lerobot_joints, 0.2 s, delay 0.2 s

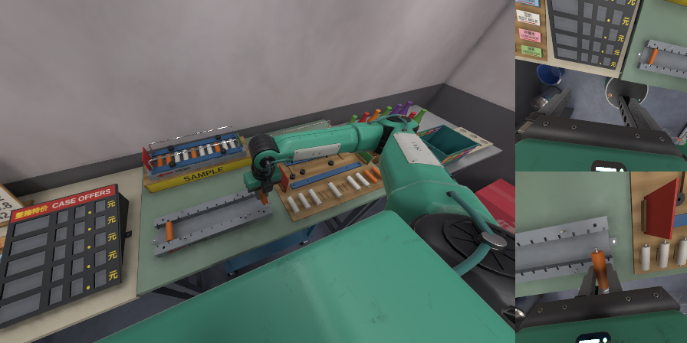R joints 73 47 -86 129 -104 91 82, 423 -166 955, 0 0 -100, -1 -100 0, 21. L joints 19 104 -1 132 112 -94 41, 353 413 1173, 0 0 -100, 0 -100 0, 110. Torso joints 688. Base. Head -22 50. Camera 126 -28 1475, 59 -24 -77, -37 -93 0
{"right_j1.pos": 72.9, "right_j2.pos": 47.0, "right_j3.pos": -85.8, "right_j4.pos": 128.7, "right_j5.pos": -104.2, "right_j6.pos": 90.7, "right_j7.pos": 81.8, "right_grip.pos": 19, "left_j1.pos": 19.0, "left_j2.pos": 104.1, "left_j3.pos": -0.8, "left_j4.pos": 132.2, "left_j5.pos": 112.4, "left_j6.pos": -94.4, "left_j7.pos": 40.6, "left_grip.pos": 100, "t1.pos": 688.1, "forward.pos": 0.0, "left.pos": 0.0, "turn_left.pos": 0.0, "pan.pos": -22.0, "tilt.pos": 49.9}

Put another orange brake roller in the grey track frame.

{"right_j1.pos": 72.4, "right_j2.pos": 30.6, "right_j3.pos": -87.0, "right_j4.pos": 120.8, "right_j5.pos": -106.2, "right_j6.pos": 92.3, "right_j7.pos": 90.1, "right_grip.pos": 11, "left_j1.pos": 19.3, "left_j2.pos": 103.9, "left_j3.pos": -1.2, "left_j4.pos": 132.2, "left_j5.pos": 112.3, "left_j6.pos": -94.4, "left_j7.pos": 40.7, "left_grip.pos": 100, "t1.pos": 688.8, "forward.pos": -0.1, "left.pos": -0.1, "turn_left.pos": 0.0, "pan.pos": -21.9, "tilt.pos": 49.9}
